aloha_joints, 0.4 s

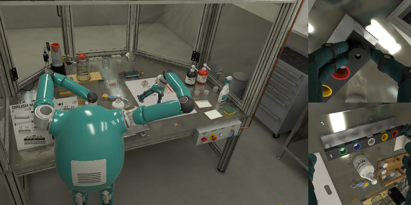R joints 74 132 -58 121 143 -83 -90, 244 -380 343, 4 41 -91, -20 90 39, 126, tips 0 -75 146, 12 74 147, -12 74 147. L joints 107 32 -93 125 -89 69 165, 263 -7 125, 0 0 -100, 61 80 0, 33, tips 0 25 146, 12 -24 147, -12 -24 147. Torso joints 486. Base. Camera -1117 -80 1334, 79 -19 -58, -16 -98 11
[1.859, 0.564, -1.617, 2.175, -1.554, 1.198, 2.886, 0.26, 0.000, 0.025, 0.146, 0.012, -0.024, 0.147, -0.012, -0.024, 0.147, 1.294, 2.301, -1.018, 2.115, 2.502, -1.453, -1.567, 1.00, 0.000, -0.075, 0.146, 0.012, 0.074, 0.147, -0.012, 0.074, 0.147, 0.486, 0.000, 0.000, 0.000]

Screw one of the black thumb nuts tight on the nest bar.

[1.859, 0.564, -1.617, 2.176, -1.554, 1.198, 2.886, 0.10, 0.000, 0.013, 0.143, 0.012, -0.014, 0.145, -0.012, -0.013, 0.145, 1.293, 2.300, -1.018, 2.115, 2.501, -1.453, -1.567, 1.00, 0.000, -0.075, 0.146, 0.012, 0.074, 0.147, -0.012, 0.074, 0.147, 0.486, 0.000, 0.000, 0.000]
